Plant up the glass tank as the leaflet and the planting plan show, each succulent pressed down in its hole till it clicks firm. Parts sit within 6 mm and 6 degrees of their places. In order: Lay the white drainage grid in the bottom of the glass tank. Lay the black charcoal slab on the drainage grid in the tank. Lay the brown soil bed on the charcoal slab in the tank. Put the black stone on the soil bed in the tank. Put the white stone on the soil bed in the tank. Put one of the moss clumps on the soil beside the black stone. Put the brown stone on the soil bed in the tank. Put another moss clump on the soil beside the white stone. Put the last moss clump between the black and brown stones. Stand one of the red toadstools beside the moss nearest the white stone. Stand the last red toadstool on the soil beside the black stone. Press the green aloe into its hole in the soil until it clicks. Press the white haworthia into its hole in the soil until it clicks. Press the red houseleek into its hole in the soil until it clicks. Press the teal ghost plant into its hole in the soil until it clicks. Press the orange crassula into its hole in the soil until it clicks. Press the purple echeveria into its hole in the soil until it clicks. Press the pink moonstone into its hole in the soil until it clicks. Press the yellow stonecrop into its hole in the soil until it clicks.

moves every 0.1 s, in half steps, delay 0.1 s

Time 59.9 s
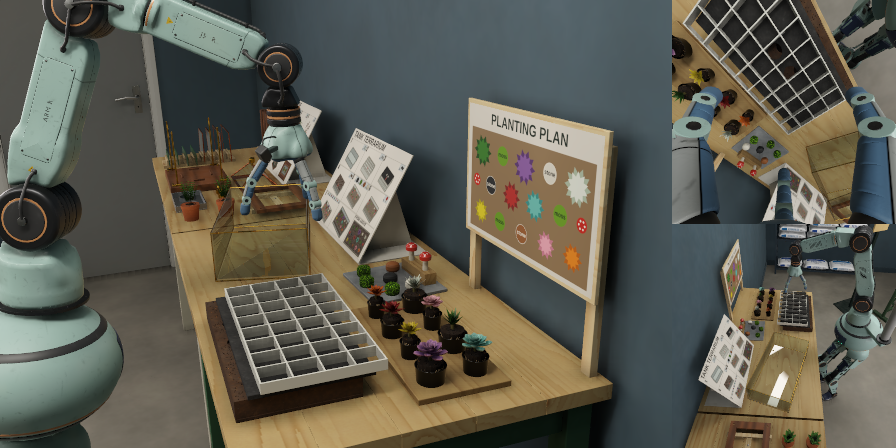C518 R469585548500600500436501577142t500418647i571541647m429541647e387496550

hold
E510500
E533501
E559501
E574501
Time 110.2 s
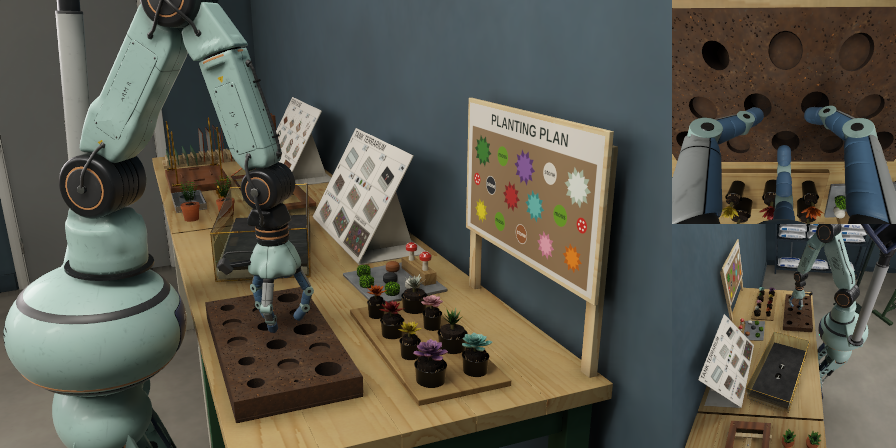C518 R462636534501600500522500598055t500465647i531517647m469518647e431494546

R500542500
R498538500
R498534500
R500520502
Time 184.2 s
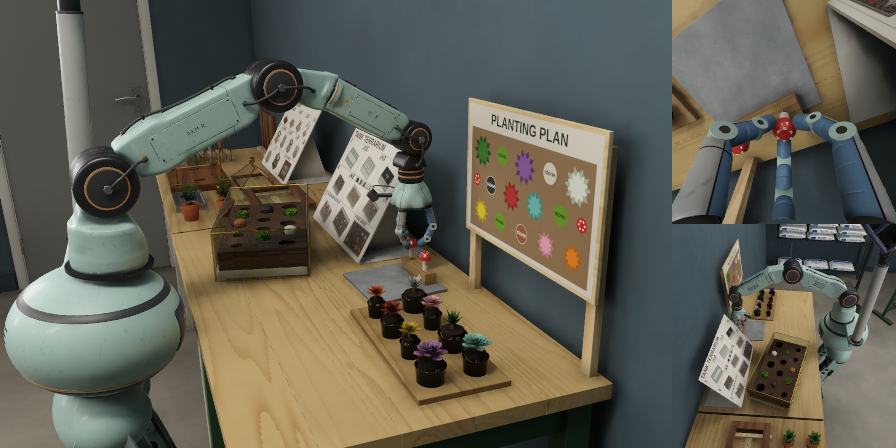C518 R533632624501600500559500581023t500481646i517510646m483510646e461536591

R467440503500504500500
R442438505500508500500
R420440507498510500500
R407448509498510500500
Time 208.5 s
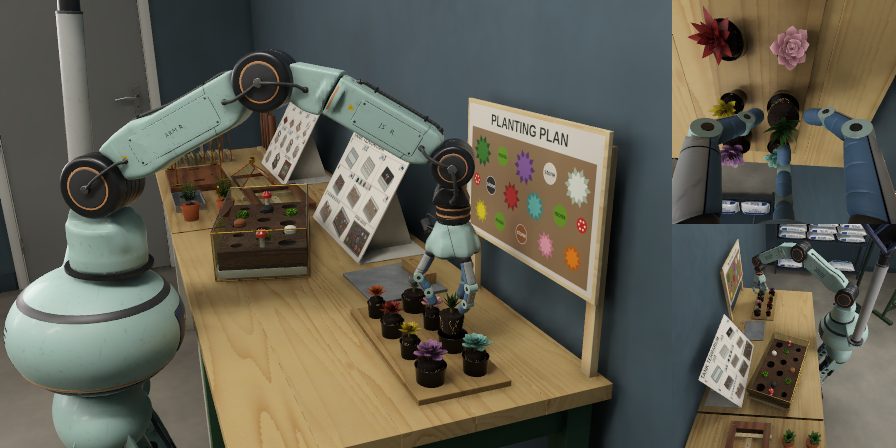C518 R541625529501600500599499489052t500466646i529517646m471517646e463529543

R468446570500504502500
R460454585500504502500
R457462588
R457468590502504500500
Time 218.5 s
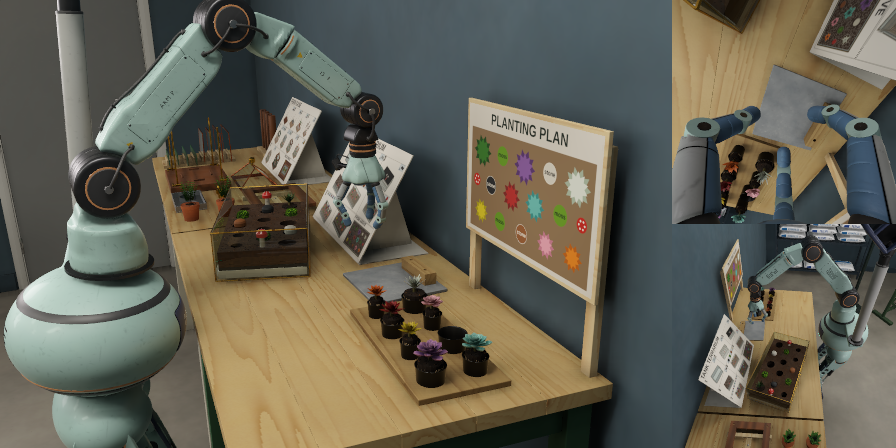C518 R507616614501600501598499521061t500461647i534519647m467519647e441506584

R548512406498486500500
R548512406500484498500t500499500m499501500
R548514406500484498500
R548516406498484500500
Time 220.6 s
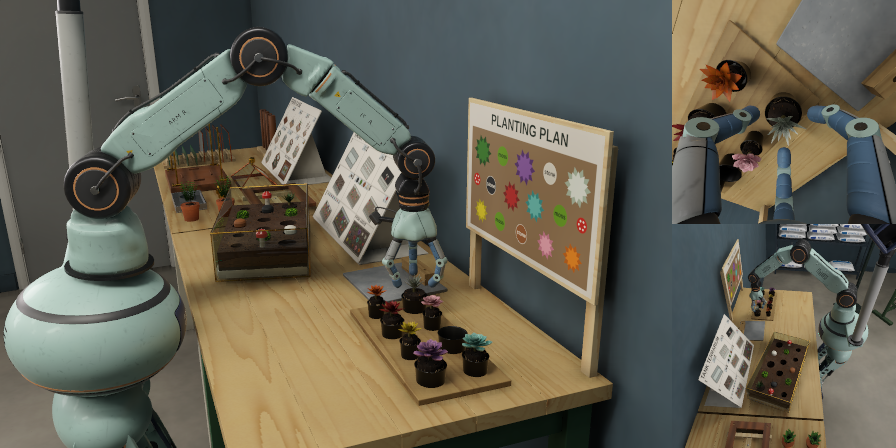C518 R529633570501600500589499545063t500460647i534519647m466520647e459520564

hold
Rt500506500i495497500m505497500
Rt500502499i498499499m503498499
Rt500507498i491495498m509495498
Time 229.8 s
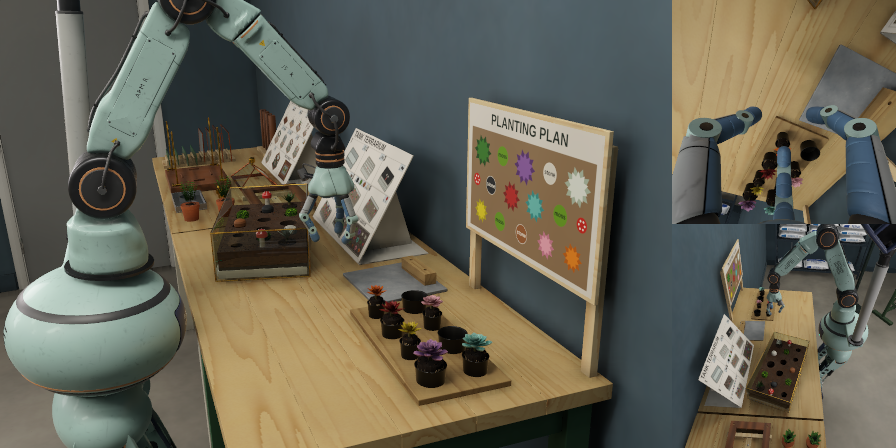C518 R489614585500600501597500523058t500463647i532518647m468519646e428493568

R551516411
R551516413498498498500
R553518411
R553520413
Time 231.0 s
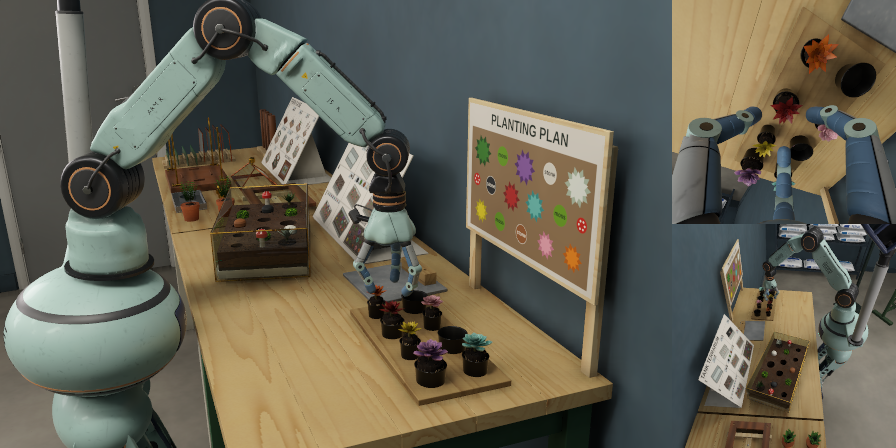C518 R515624542500600500597500525058t500463647i532518647m468519646e448507551

R500502500
R502514502
R503528505
R503534505
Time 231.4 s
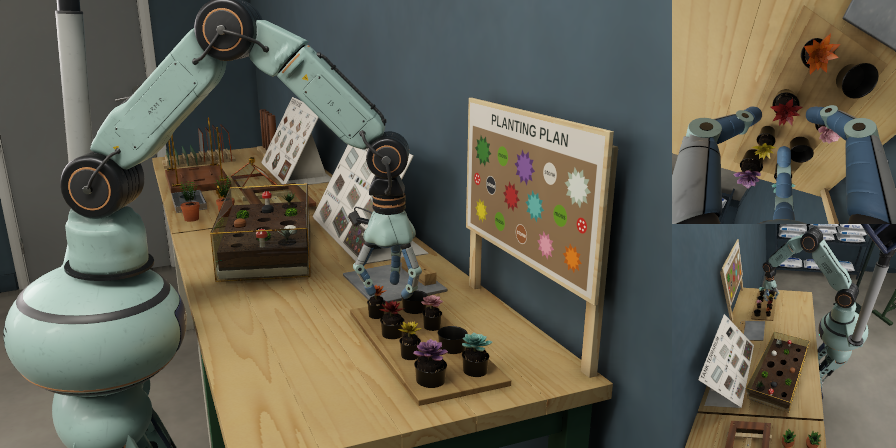C518 R515626542500600500597500525058t500463647i532518647m468519646e449508551

R502534502
R500532500
R500526500
R498516500
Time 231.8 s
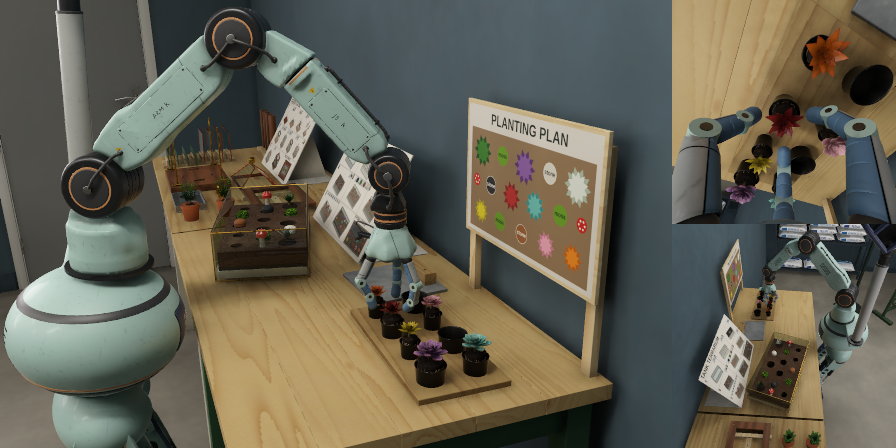C518 R515633543500600500597500525058t500463647i532518647m468519646e452511551

hold
hold
Rt500507499i495497500m505497500
Rt500512499i490494500m510494500
Rt500511500m510494500
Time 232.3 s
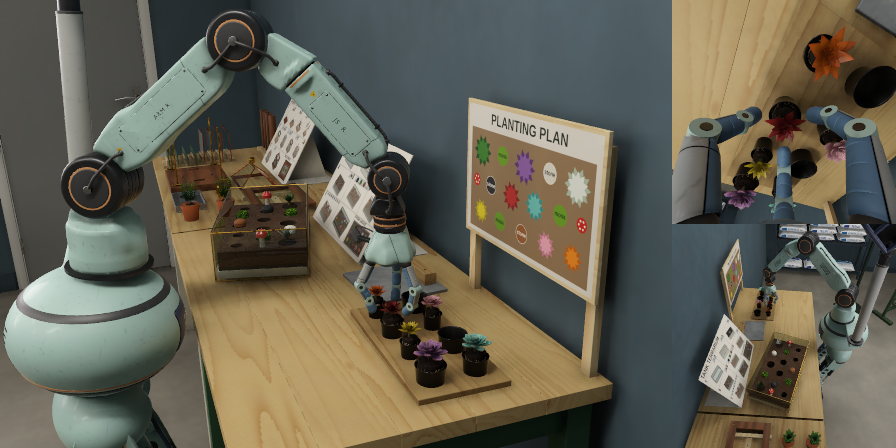C518 R515634543500600500597500525056t500464647i531518647m468518646e453512551

Rt500502499i496498499m503498499
Rt500507497i489494495m510494495
Rt500513494i482490491m517490491
Rt500514494i481490491m518489491
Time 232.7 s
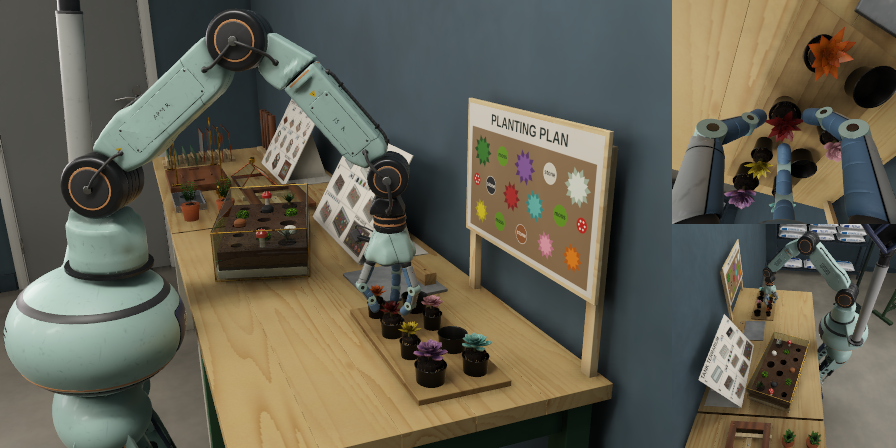C518 R515634543500600500597500525048t500469647i528516647m472516647e453512551

Rm517490493
Ri483490493
hold
hold
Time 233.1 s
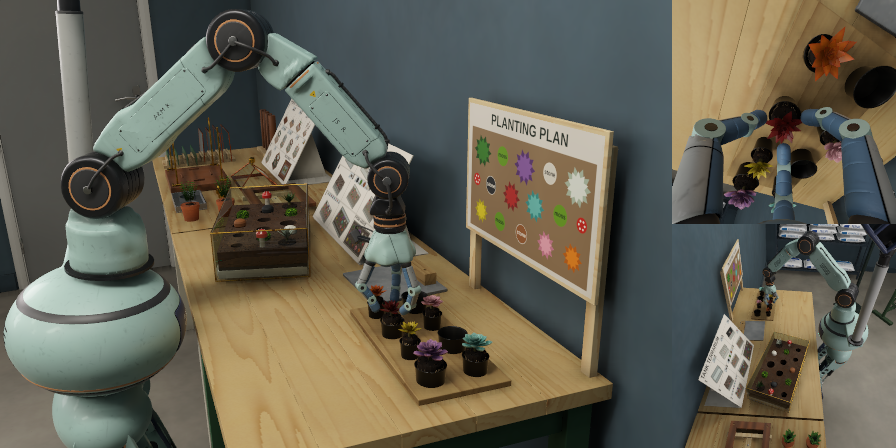C518 R515634543500600500597500525046t500470646i527515646m473515646e453512551

R502478500
R500456500
R497442506
R492438515500502500500
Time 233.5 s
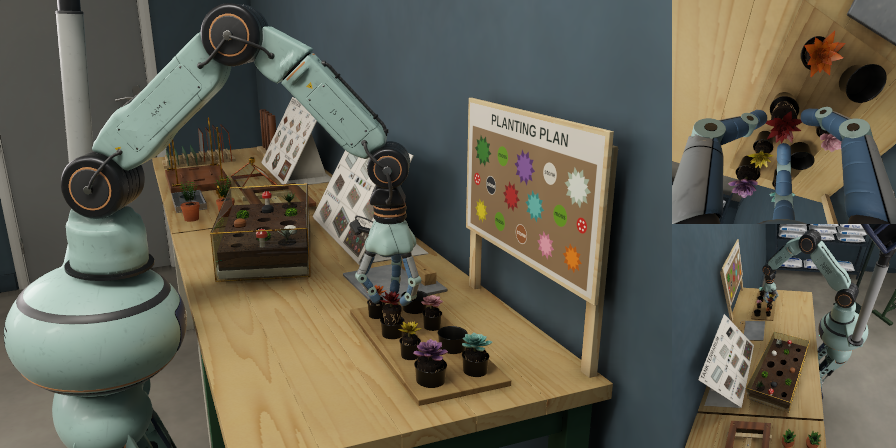C518 R515628543501600500597500525046t500470646i527515646m473515646e451510551

R482434538
R468434560502504500500
R459442576502506500500
R456454584500504502500
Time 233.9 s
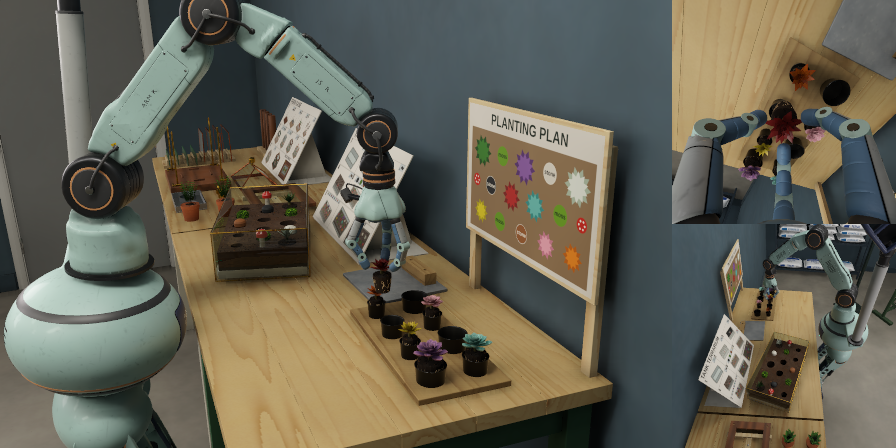C518 R510614552501600500597499522046t500470646i527515646m473515646e442501555

R453466590500504502500
R453472592
R450476593502504502500
R450478595502506502500
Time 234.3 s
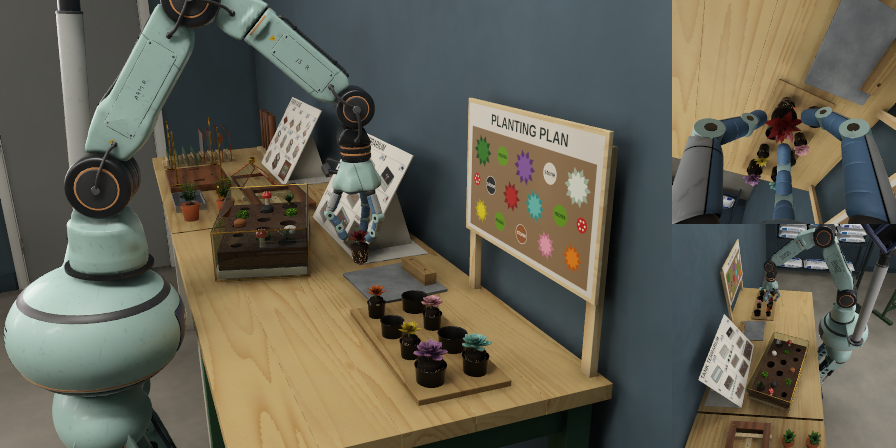C518 R499607572501600499598499520046t500470646i527515646m473515646e431494563

R450482595502506500500
R450486595502504500500
R450488595502504500500i482491493
R452490596502504502500
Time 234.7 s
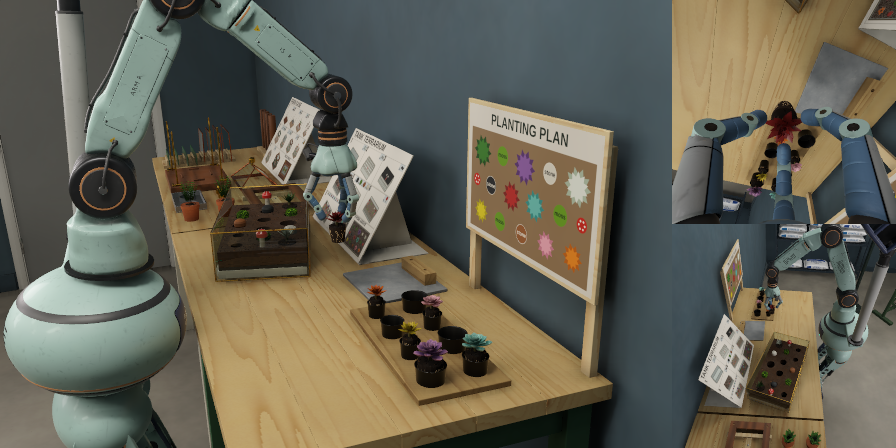C518 R488603592501600500599499516046t500470646i527515646m473516646e423490569

R450492595502504502500
R450494595500506500500
R450496595
R450498597502504500500
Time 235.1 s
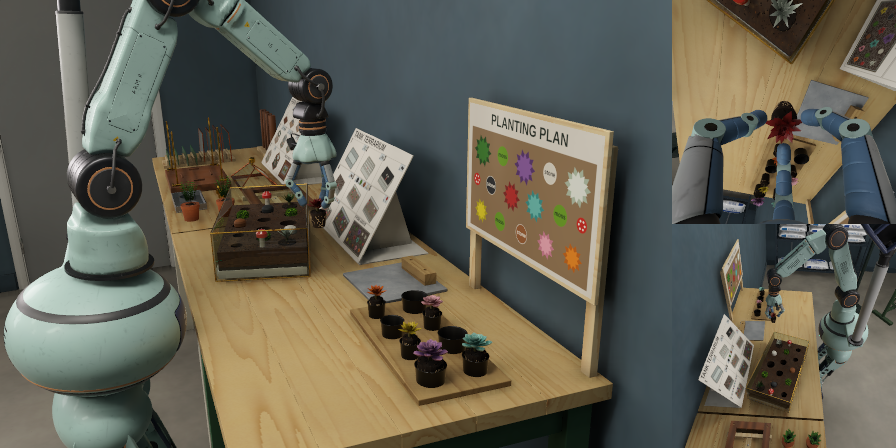C518 R477601613501600499599499512046t500470646i527515646m473516646e418489575

R452500596502504502500
R452502596502504502500
R450504595502506500500
R450506595
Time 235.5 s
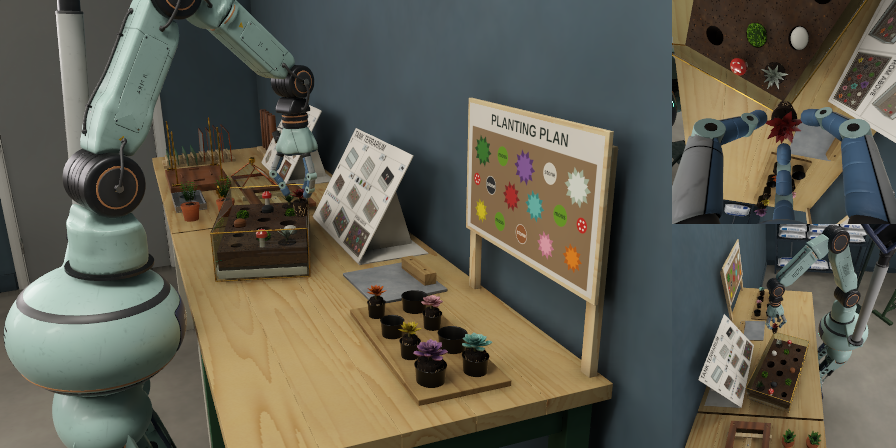C518 R466601634501600499600499509046t500470646i527515646m473516646e416490583

R450506597502504500500
R450510595502504502500
R450512595502504502500
R450516593502506500500
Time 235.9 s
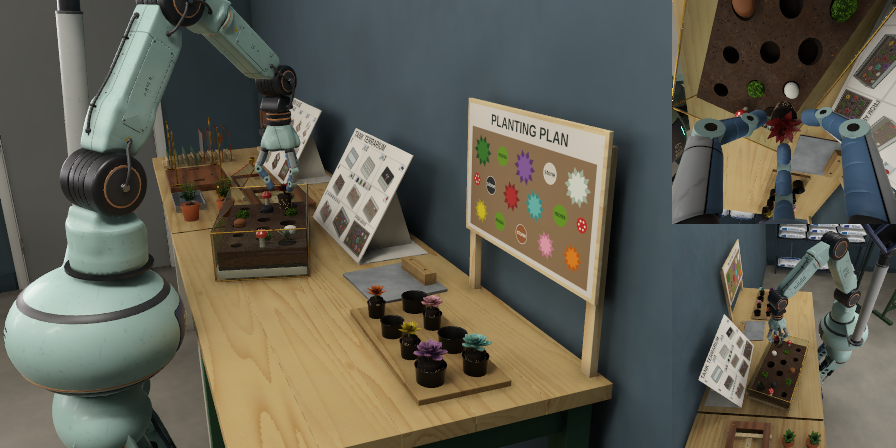C518 R455603654501600500600499505046t500470646i527515646m473516646e415493593

R450520593
R453526592502504500500
R456534586502504500500
R461542577502504500500
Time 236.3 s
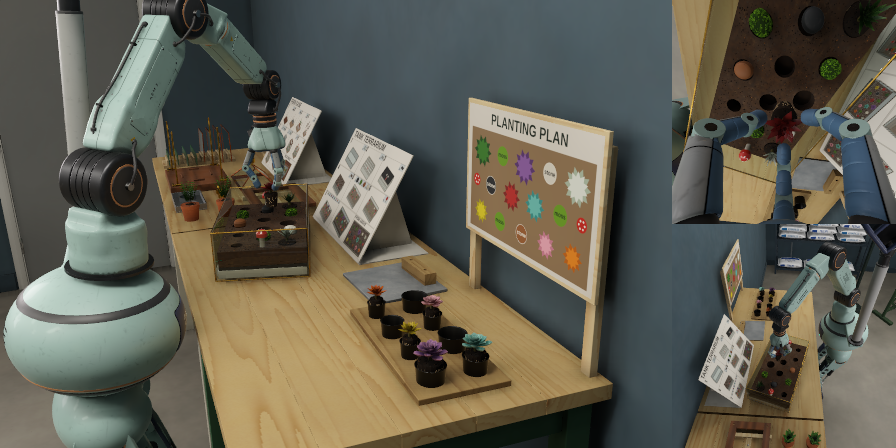C518 R445608674501600500600499502046t500470646i527515646m473516646e413500606

R473544554502504500500
R485540530
R494522511
R500508502
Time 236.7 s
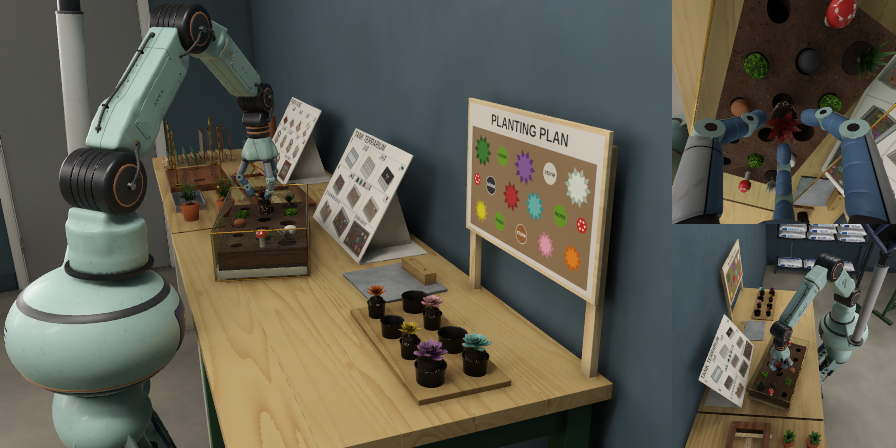C518 R439616685501600500600499500046t500470646i527515646m473516646e413508616

hold
hold
R498514500
R498528500
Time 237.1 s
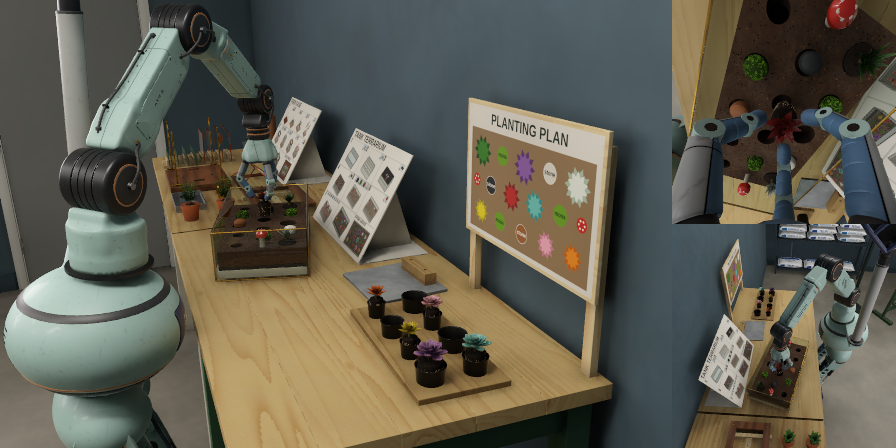C518 R439617685501600501600499500046t500470646i527515646m473516646e413508616

R500534500
R500532500
R500532498
R500528500
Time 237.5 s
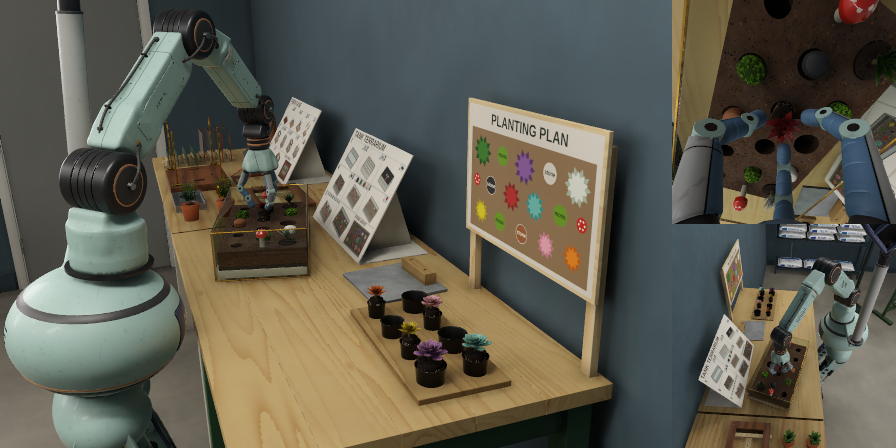C518 R439624685501600500600499500046t500470646i527515646m473516646e414511619

R500524500
R500520500
R502516500
R502518500
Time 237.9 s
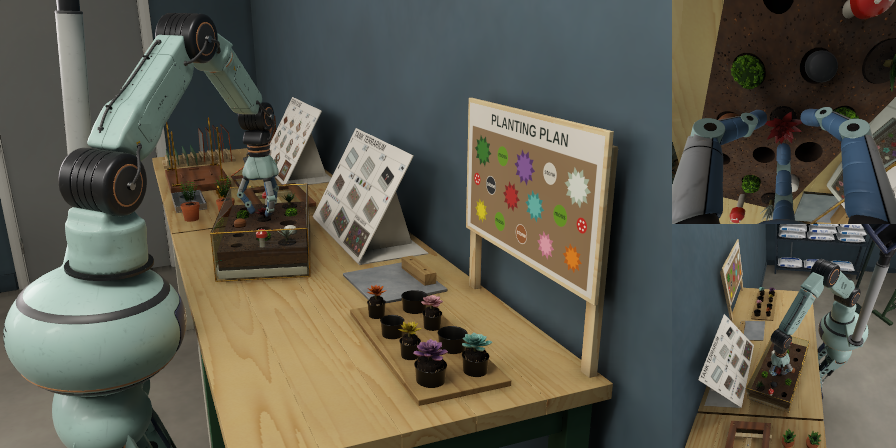C518 R439628685501600501600499500046t500470645i527515646m473515645e415513620

R500520500
R500520500
R502512498
R502504498
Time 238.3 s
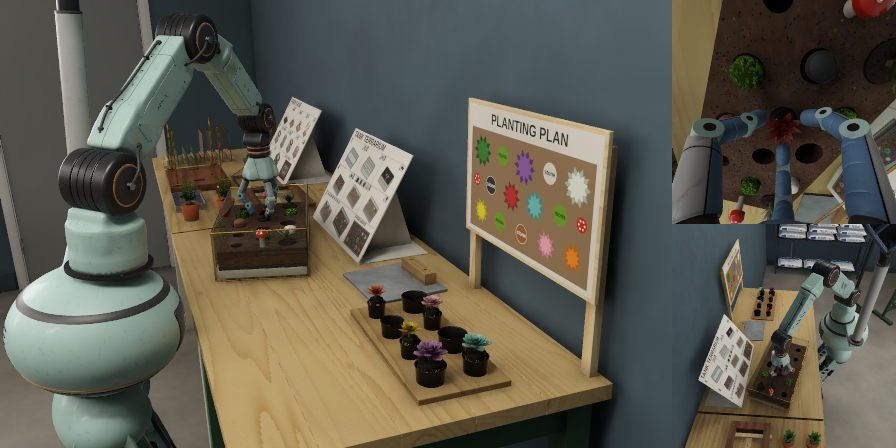C518 R439629685501600501600499500045t500469645i526515645m473515645e415513621

R502498498
R502494498500500500500
R502494498
hold
hold
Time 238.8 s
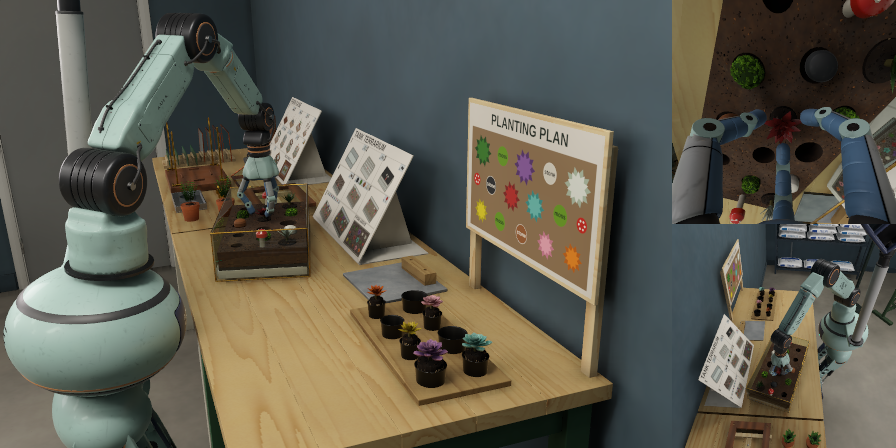C518 R439628685501600501600499499046t500469646i527514646m473515645e415513620

R500500500
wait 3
Rt500510497i488494495m512494496
Rt500503499i496498499m504498499
Rt500499500i501500500m499500500
hold
hold
Ri499500500m501500500
hold
R500494498
R502472498
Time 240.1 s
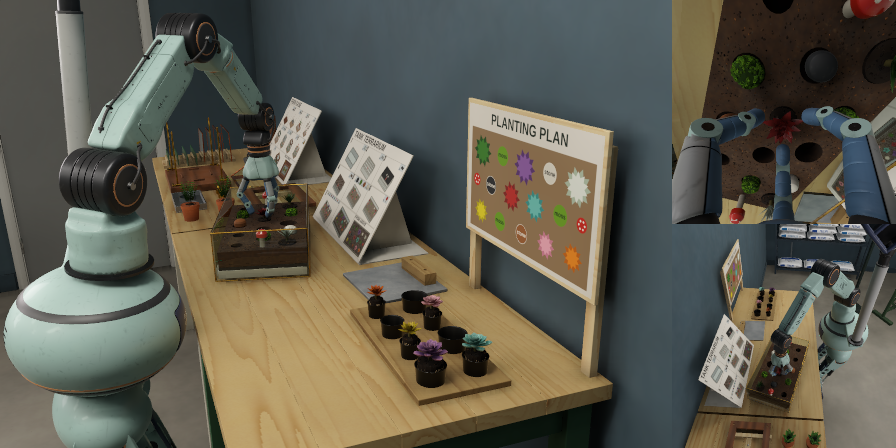C518 R439628685501600501600499499050t500467646i528515646m471515646e415513620

R505454493t500502500
R517456472500502500500i500500499
R530466450t500500501i501501500m500501500
R544476430500502500500t500498501m499501501
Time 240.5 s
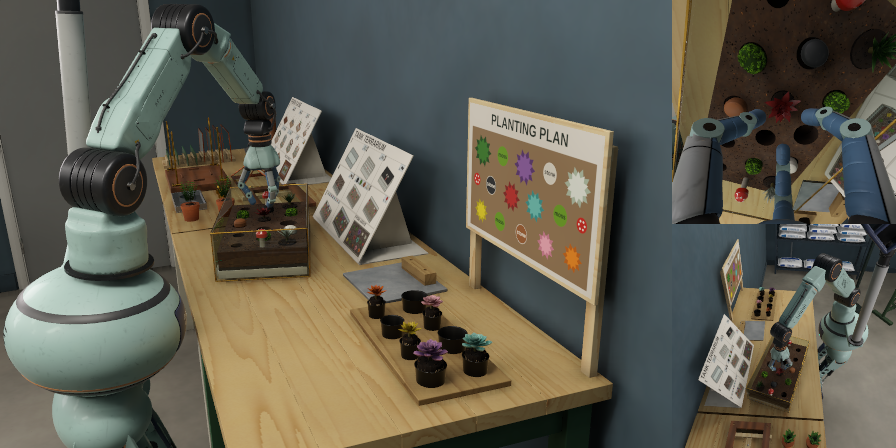C518 R442620680501600501600499499048t500468646i528515646m472515646e414508616

R552484417500504500500i502502501m499502501
R555488412
R555490410498502502500t500498500m499501500
R553494409498504500500
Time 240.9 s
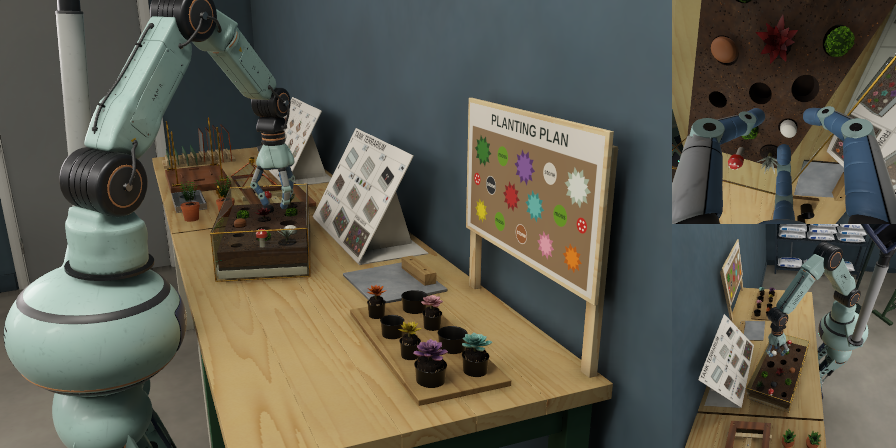C518 R453616663501600502600499497051t500467647i529517646m471517647e417501605

R555496408498504500500t500499500
R555498410
R555498410498502500500
R555500410498504500500
